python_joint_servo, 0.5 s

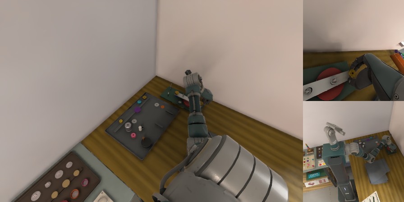R joints 8 27 47 83 -25 -98 71, 275 -661 59, 1 -1 -100, -60 -80 0, 25, tips 14 26 124, 24 66 125, 5 67 126, -10 43 56, -22 42 51. Torso joints 763. Base. Head -46 48. Camera 108 -62 683, 47 -48 -75, -72 -70 0
arm.servo_j([0.146, 0.471, 0.817, 1.455, -0.428, -1.712, 1.237])
arm.gripper.move(0.025)
arm.move_thumb(0.014, 0.026, 0.124)
arm.move_index(0.024, 0.066, 0.125)
arm.move_middle(0.005, 0.067, 0.126)
arm.move_ring(-0.010, 0.043, 0.056)
arm.move_little(-0.022, 0.042, 0.051)
torso.move(0.763)
base.move(0.000, 0.000, 0.000)
head.move(-0.797, 0.838)

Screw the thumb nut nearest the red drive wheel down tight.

arm.servo_j([-0.293, 0.531, 0.915, 1.640, 0.338, -1.226, 0.376])
arm.gripper.move(0.035)
arm.move_thumb(0.014, 0.021, 0.124)
arm.move_index(0.023, 0.072, 0.125)
arm.move_middle(0.006, 0.072, 0.125)
arm.move_ring(-0.010, 0.041, 0.063)
arm.move_little(-0.022, 0.040, 0.057)
base.move(0.000, 0.000, 0.001)
